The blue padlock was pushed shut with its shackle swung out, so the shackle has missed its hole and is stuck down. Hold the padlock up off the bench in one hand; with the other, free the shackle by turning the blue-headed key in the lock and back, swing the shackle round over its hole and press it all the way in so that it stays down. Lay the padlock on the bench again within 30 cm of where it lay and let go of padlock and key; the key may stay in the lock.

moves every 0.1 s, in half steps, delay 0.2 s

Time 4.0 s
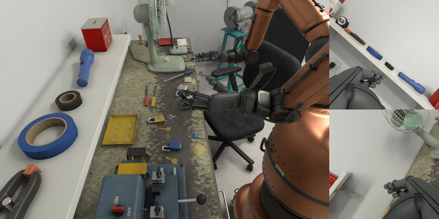C542 R540617469424483438435522573081t513490603i518589604m503590605r489590602e608549475 L517582365436497576576503565081t513510603i518411604m503411605r489410602e586521317

hold
Rm500499500
Ri498500500m500484499r500491501
Ri496500500m500463488r500464495
Ri496500500m501452468r502446473
Ri497500500m502463463r502455456
Rm502483472r502478460
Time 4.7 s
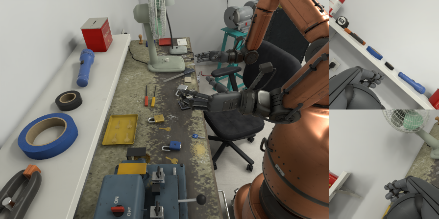C542 R540617469424483438435522573069t513490603i514589604m504554594r489555597e608549475 L517582366436497576576503565081t513510603i518411604m503411605r489410602e586521317

Rr501496477
Rm500498494
Rt500501500i500499500m500500496r500501497
R499504496500502498500t500508501i499491500
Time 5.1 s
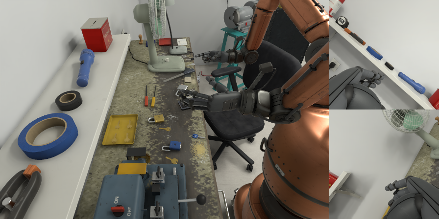C542 R540617470424483438435522573060t513489603i513589604m505537566r492533557e608549475 L517582366436497576576503565081t513510603i518411604m503411605r489410602e586521317

R495514491503504494500t500512496i500488495
R486528480504508486500t500515490i500485488
R478544469504512480500t500513487i500488488
R471558460507516475500t500510490i500490492
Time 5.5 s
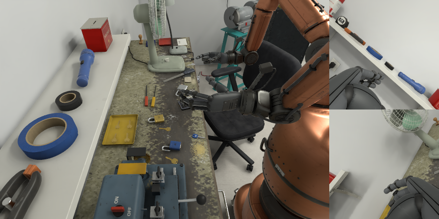C542 R539621468421488440439524575041t513502601i513575600m505537563r491534556e607550475 L516582366436497576576503565081t513510603i518411604m503411605r489410602e586521317

R467566456510520471500t500504498i500501500
R466570451510520469500t500506499i501495498m500500498r500500499
R464572449510520467500t500502499i501496499m500500499r500499500
R464572449510522467500i500498498
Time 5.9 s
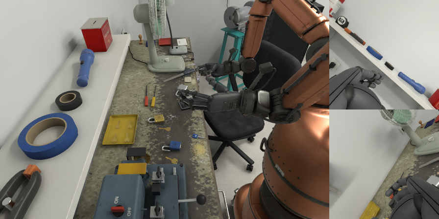C542 R531635459413508451455530584029t513511593i513568593m505537562r491534555e597554473 L516582366436497576576503565081t513510603i518411604m503411605r489410602e586521318

R464572451510522467500i500498500m500500501
R464570451510522467500t500505498i500494498m500499500r500500499
R464570451510522467500t501513497i502487496m500500498r500500498
R468566452510522467500t500503499i500497499m500499500r500501500
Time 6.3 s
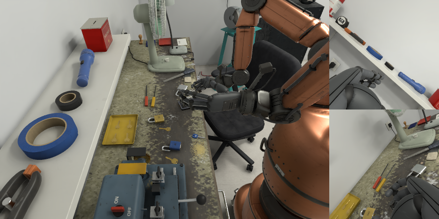C542 R523652449412533466476531592024t513514591i514563591m505537562r491533555e581561466 L516582366436497576576503565081t513510603i518411604m503411605r489410602e586521318

R476560451510520467500t500498501i499505502m500500501
R488548448510518467500r500500501
R501538448510516467500
R509530447510516465500
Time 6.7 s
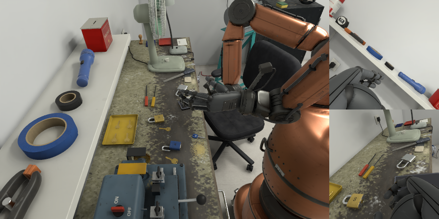C542 R518665438419555482497527596020t513517591i514562591m505536562r491534555e567568453 L516582366435497576576503565081t513510603i518411604m503411605r489410602e586521318

R515528445510516465500
R517526444510514465500
R517524444513512463500
R517524444513514463500
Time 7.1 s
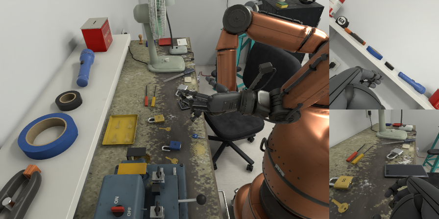C542 R521673427434575495513518597022t513516591i513564592m505536562r491534555e559570439 L516582366436497576576503565081t513510603i518411604m503411605r489410602e586521317

R517524444510514465500
R517524448510512467500
R514522453508512471500
R511518463507510477500
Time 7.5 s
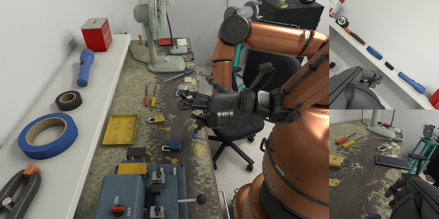C542 R525678416456589508525504597022t513516591i513564592m505536562r491534555e554575426 L516582366436497576576503565081t513510603i518411604m503411605r489410602e586521318

R507512475504506484500
R506506487501502490500
L502498500
hold
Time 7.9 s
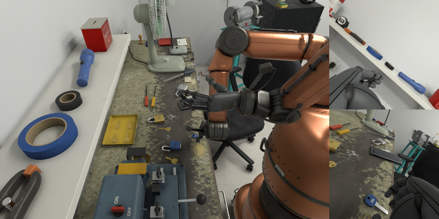C542 R527681410469594513530497595022t513516591i513564592m505536562r491534555e552580420 L516582365436497576576503565081t513510603i518411604m503411605r489410602e586521317

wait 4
R500498502
hold
hold
R500500502
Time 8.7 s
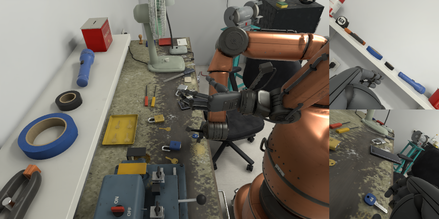C542 R527681410469594513530497595022t513516591i513564592m505536562r491534555e552580421 L517582366436497576576503565081t513510603i518411604m503411605r489410602e586521317

R497506506
R494514513
R491522523502498500500
R488528529
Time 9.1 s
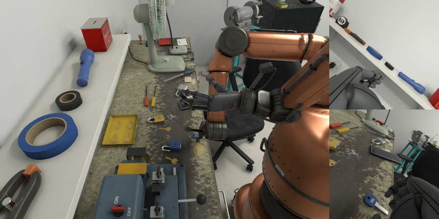C542 R526683412469594513530497595022t513516591i513564592m505536562r491534555e552581421 L517582365436497576576503565081t513510603i518411604m503411605r489410602e586521317

R489528525500498500500
R491526521
R495522511500498502500
R500520504
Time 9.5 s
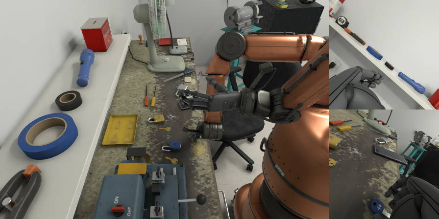C542 R524689417469594513529496596022t513516591i513564592m505536562r491534555e552585423 L517582366436497576576503565081t513510603i518411604m503411605r489410602e586521317

R500514500
R500510500
hold
hold
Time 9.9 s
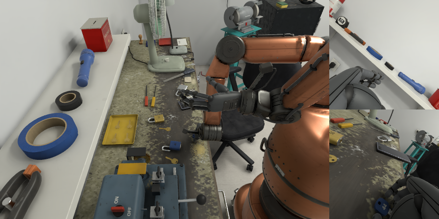C542 R523692417468594513528497596021t513516590i513564592m505536562r491534555e552587422 L517582365436496576576503565081t513510603i518411604m503411605r489410602e586521317

hold
Rt501504501i501495500
hold
Ri501495500
Ri500495500
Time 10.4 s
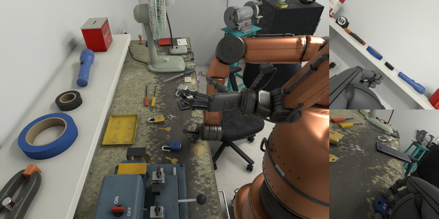C542 R523692417467594512528497596019t514517590i514560592m505536562r491534555e552587422 L517582365436497576576503565081t513510603i518411604m503411605r489410602e586521317

Rt500503501i500495500
Rt499499501i500495500
R502506502t499498500i501495500
Rt499499501i500499500
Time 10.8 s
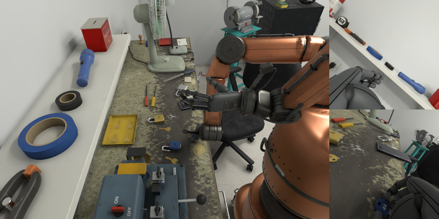C542 R523692417467594512528497596014t515519590i514555592m505536562r491534555e552587422 L517582365436497576576503565081t513510603i518411604m503411605r489410602e586521317

R502506502500500498500t499503500i500498499m500500499
Rt499505500i500498498m500500497r500500498
hold
R502506502t500504499i501496498m500500497r500500497
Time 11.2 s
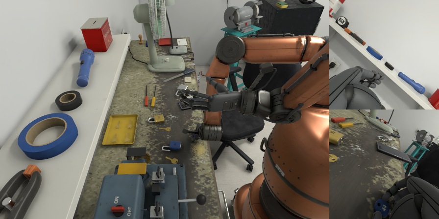C542 R523692417468594512528497596013t515520590i515554592m505536561r491534555e552587423 L517582365436496576576503565081t513510603i518411604m503411605r489410602e586521317

Rm500500497
R502506502t499502500r500500498
Rm500500497r500500498
hold
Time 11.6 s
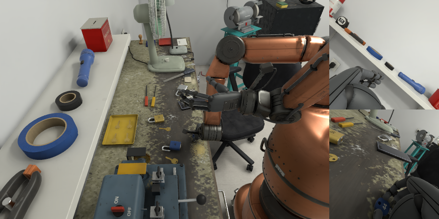C542 R523692417468594512528497596012t515521590i515555592m505536557r491534551e552588423 L517582365436496576576503565081t513510603i518411604m503411605r489410602e586521317

Rm500500498r500500498 Li501500500r500507501
Lm501500500r500532497
Li502500500m502500500r501553476
Rm500501499r500501499 Lr502548460
Lr502525458
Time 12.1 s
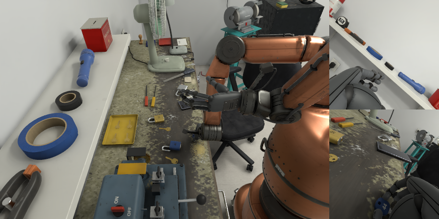C542 R523692417468594512528497596012t515521590i515555592m505536555r491534550e552587423 L517582365436497576576503565081t513510603i519411604m504411605r490441599e586521317

Lr501506474
hold
Rr500501499 Lr500500496
L498504500500500498500t500489501i500514501m500512500
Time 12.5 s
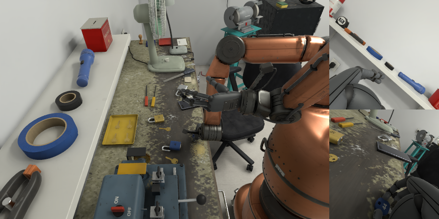C542 R523692417468594512528497596012t515521590i515555592m505537554r491535549e552587423 L517582365436497576576503565081t513511603i520411604m505411605r492467557e586521317

R502502502 L498510500499500494500t500488501
R502498502 L498518500498502486500t500487501i500513500m500512500
R502492502 L496528500499504478500t500489500i500510500m500512500
R500484498 L496540498498504471500t500488500i500512500m500512500
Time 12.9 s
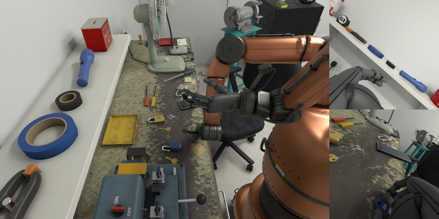C542 R523692417468594512528497596012t515521591i515555592m505537554r491535548e552587423 L516584365436501577577499564063t513499605i520425605m505422605r492467555e587521317

R499480496500496502500t499501499i500496499 L494548497496504465500t500488500i500512500m500512500
R495480489498490504500m500500501r500500501 L495550495497504463500t500489500i500512500m500512500
R492480483497482506500m500500502r500499502e502480502 L495552495497506463500t500490500i500505500m500507500
R489478474495476507500e502482502 L494552497495506463500t500497500i500504500m500505500
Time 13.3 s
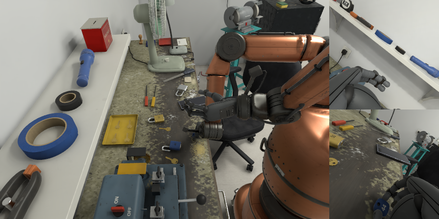C542 R523688416467594511525498597012t514521591i515554592m505537554r491536548e552584423 L515595365441517579576482562036t513486605i520439605m505436605r492467555e588520314

R486480468495470509500 L494552497495506461500t500497500m500504500
R484480464493466511500 L492550497497504461500t500498499i500503499m500502499
R482480464493464511500 L493552495497504463500t501486497i499508498m500507498r500499499
R482480464493462511500 L495552493495506463500t500495499i500503499m500503499r500499500
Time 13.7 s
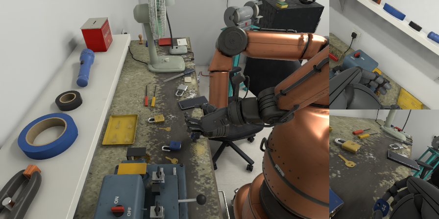C542 R520684409459591499504503600012t514521591i515554592m505537556r491535550e552579423 L514606364451535580571462560026t513481605i520443605m505442605r492467555e587521313

R482480464493464511500 L495552489495506461500t501488497i500505499m500506498r500499498
R484482464493464511500 L496552483497506461500t499505501i501496501m500497501r500500501
R482482464493464511500 L499554480497508463500
R482480464495464511500 L499552478497508463500
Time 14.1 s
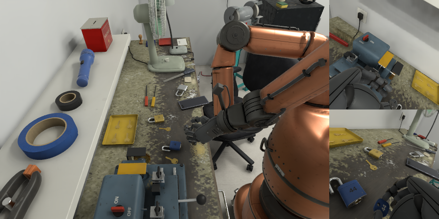C542 R516679401455587482475507597012t514521591i515554592m505537556r491535550e553574423 L513619362467549581560445558011t513471602i520448604m505447604r492466554e583523313

R482480464494464513500 L499552478497508463500
R482480464492464513500 L499552476497508463500
R480482463493464511500 L499554476495508463500
R485480462493464511500 L499554476495508463500
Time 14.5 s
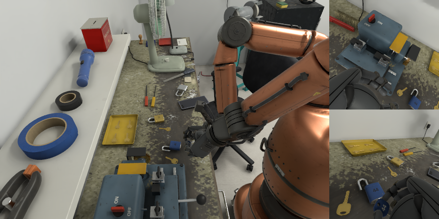C542 R512675392454582465450508586012t514521591i515554592m505537556r491535550e554572424 L513630357486558581547432557022t512478604i520443605m505443605r492466556e577528312

R489476460490464513500e505500521 L499554478497508463500
R498474455490466515500e505502523 L499550478496506465500
R504472450490468517500 L499546480496506469500
R510470449488470519500 L500536484497506475500
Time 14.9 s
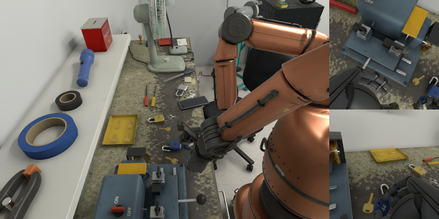C542 R510670382458575449428507569012t514521591i515554592m505537556r491535550e555571427 L514642352507561579530423557022t512478604i520443605m505443605r492466556e568537315

R513468447488470519500 L499524490500504484500
R515468447488468519500 L501512494499502492500
R513468447488468519500 L502504498
R512470449488470519500 L500500500500500500500
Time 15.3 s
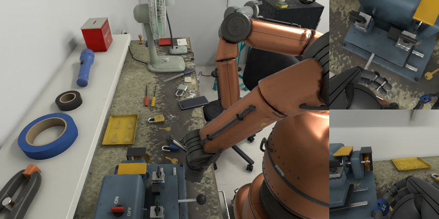C542 R512663370463565434414502550012t514521591i515554592m505537556r491535550e555572429 L514648349518560578521421557022t512478604i520443605m505443605r492466556e563543316

R512472453490474517500
R509478463492480513500
R505484474495486507500
R504490486498492504500
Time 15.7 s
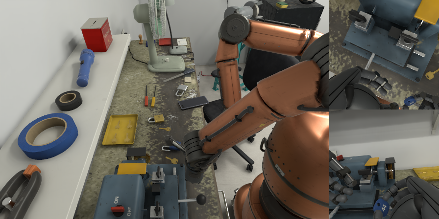C542 R515657360469555423406494533012t514521591i515554592m505537556r491535550e555573430 L514648349518560578521421557022t512478604i520443605m505443605r492466556e563543316

R502496496498496502500
hold
R500500500
hold
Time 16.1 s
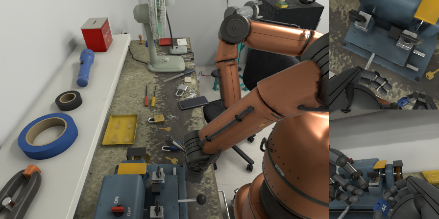C542 R515656358472554420405493529012t514521591i515554592m505537556r491535550e555573431 L514648349518560578521421557022t512478604i520443605m505443605r492466556e563543316

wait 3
R500498498
hold
L502500500
hold
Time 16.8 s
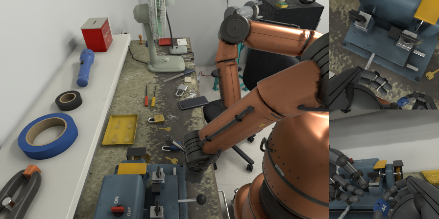C542 R515656358472554421405493529012t514521591i515554592m505537556r491535550e555573430 L514648349518560578521421557022t512478604i520443605m505443605r492466556e563543316

L502500502
L501506506503506506500
L502514512504510515500
L504520517506512519500
L505522523508512519500
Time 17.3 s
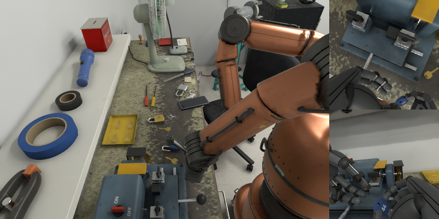C542 R515656358472554421405493529012t514521591i515554592m505537556r491535550e555573430 L514650351518560578527421555022t512478604i520443605m505443605r492466556e563544314

L507520525505508511500
L505516523501504504500
L506512519
L504510515
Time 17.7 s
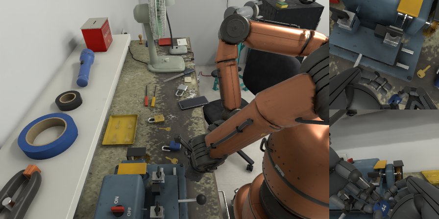C542 R515656358472554421405493529012t514521591i515554592m505537556r491535550e555573430 L515654356517559579538422550022t512478604i520443605m505443605r492466556e561547313

hold
hold
hold
hold
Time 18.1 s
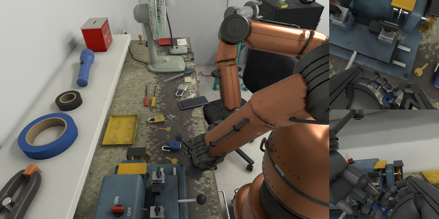C542 R515656358472554421405493529012t514521591i515554592m505537556r491535550e555573430 L515655358517559579538422550022t512478604i520443605m505443605r492466556e561547314

hold
Lt501496500i500504500m500504500
hold
Li500504500m500505500
Lt500497500i500504500m500505500
Lt500497500i500504500m500505500
Li500505500m500505500
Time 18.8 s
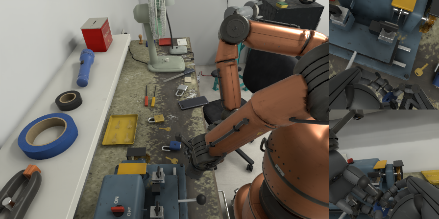C542 R515656358472554421405493529012t514521591i515554592m505537556r491535550e555573430 L515655358517559579538422550014t513474604i520448605m505448605r492466556e561547314

Lt500497500i500505500m500505500
Lt500497500i500505500m500505500
Lt500497500i500505500m500505500
Lt500497500i499505500m500503500
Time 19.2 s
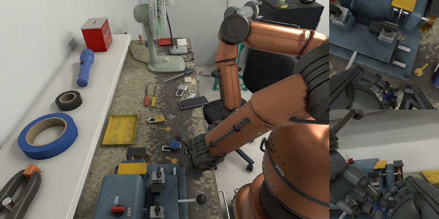C542 R515656358472554421405493529012t514521591i515554592m505537556r491535550e555573430 L515655358517559579538422550005t513471604i520453605m505454605r492466556e561547314

Lt500496499i499503499m500502499r500500499
Lt501489496i498505497m499505496r500500497
R500500500 Lt502483493i498507496m499507495
Lt502484494
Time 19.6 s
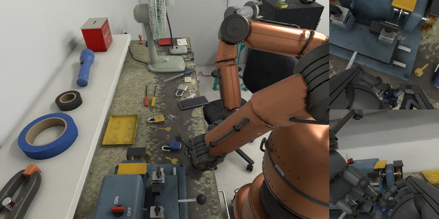C542 R515656358472554421405493529012t514521591i515554592m505537556r491535550e555573431 L515655358517559579538422550002t513470604i520455606m505455605r492466555e561547314

Li498508497m500508496r500500498
Li498509497m500509496r500500498
Lr500500498
Lt501485494r500500498
hold
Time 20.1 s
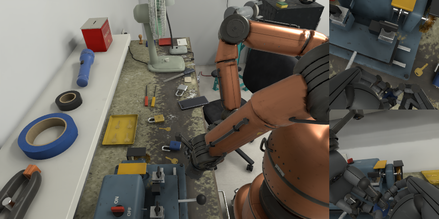C542 R515656358472554421405493529012t514521591i515554592m505537556r491535550e555573431 L515656358517559579538422550001t513469604i520455605m506455605r492466551e561547314

Lr500500498
hold
hold
Lr500499498
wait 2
Rt500501499i500498499
Rt499500500i500499500 Lr500499500
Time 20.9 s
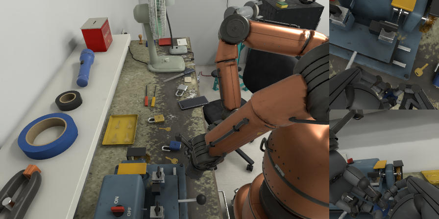C542 R515656358472554421405493529012t514521591i515554592m505537556r491535550e555573431 L515656358517559579538422550001t513469604i520456606m506456605r492465547e561547314

Rt500498500i500502500
Rt499495501i499505500 L502498500
Rt499491500i498512499m500500502r500500501
Rt499494500m500499504r500499503
Rt500497499i499506500m500499504r500499504
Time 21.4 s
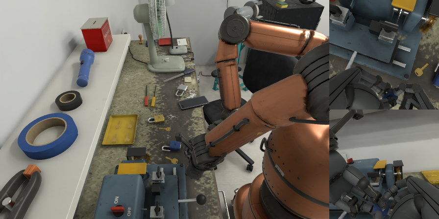C542 R515656358472554421405493529017t514518591i514557592m505537556r491535550e555573431 L516655358517559579538422550001t513469604i520456606m506456605r492464547e561547314

Rm500499504r500500504
Rr500500503
hold
hold
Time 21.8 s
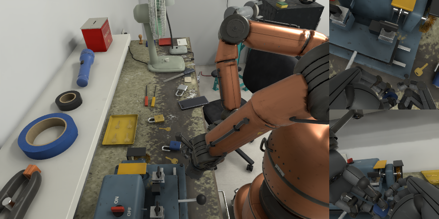C542 R515656358472554421405493529025t513513591i513566592m505536561r491534554e555573431 L516655358517559579538422550001t513469604i520456606m506456605r492464547e561547314

L499494494
L498490488
L495482477
L494476469
L493472461
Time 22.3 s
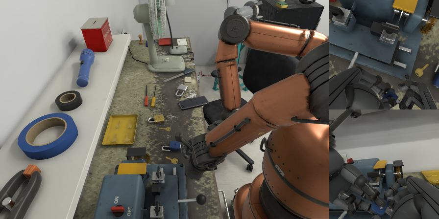C542 R515656358472554421405493529025t513513591i513565592m505536562r491534555e555573431 L515654356517559579538422550001t513469604i520456606m506456605r492464547e562546312

R500500502502498502500 L491472457500498500500
R497506510506496503500 L491476463500494500500
R494510517512492503500 L492484471500494500500
R491516527517486506500 L492488483
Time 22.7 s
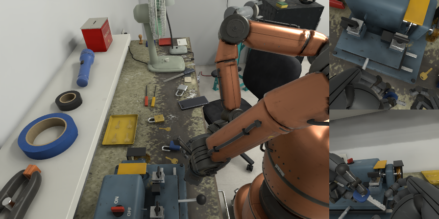C542 R515656358472554421404491528025t513513591i513565592m505536562r491534555e555573431 L513648347516559579537422550001t513469604i520456606m506456605r492464547e565543308

R490522533523482509500 L495490495
R487526537525480509500 L498490504500504500500
R487524537527478509500 L499490506500506500500
R487526539527478509500 L500492504
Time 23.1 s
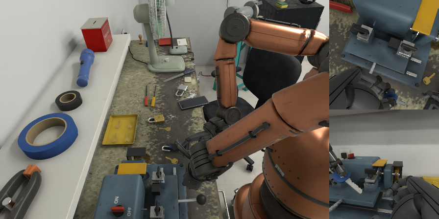C542 R513661365477564426403483516025t513513591i513565592m505536562r491534555e556572432 L512646345515559579536422551001t513469604i520456606m506456605r492464547e565542307

R487526539527478509500 L500496502500502500500
R485526538527478509500
R485524536527476511500 L502500500t502485494
R486520534525474511500
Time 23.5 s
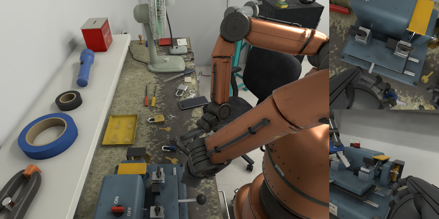C542 R510667373484576437403475495025t513513591i513565592m505536562r491534555e557571433 L511645345517559579538422550001t513469604i520456606m506456605r492464547e566542307

R486516534523474509500
R486510532519472506500
R486508531517470506500
R484506528517470508500
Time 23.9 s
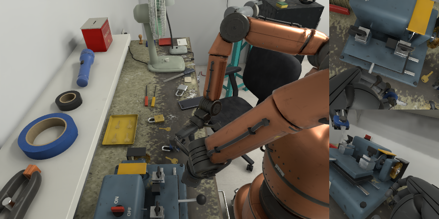C542 R507672381489586450409471472025t513513591i513565592m505536562r491534555e557572436 L512645345517559579538422550001t513469604i520456606m506456605r492464547e566542307

R484504528517468508500e500500500 L500500500
R486504529517468506500
R487504527517468506500
R487504527515468506500
